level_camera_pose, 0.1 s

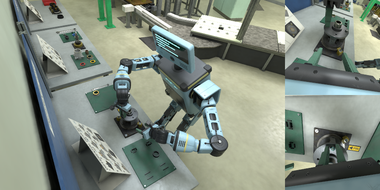R -89 1002 837, 0 100 1, -80 -1 60, 21. L 45 1011 742, -54 51 67, 78 0 63, 64. Base. Camera 1134, 3 69 72, 100 -5 0
R478751459500600501420499560021 L511753436446551567578500563064 B500500500

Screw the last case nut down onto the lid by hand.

R478751460499600500401499517021
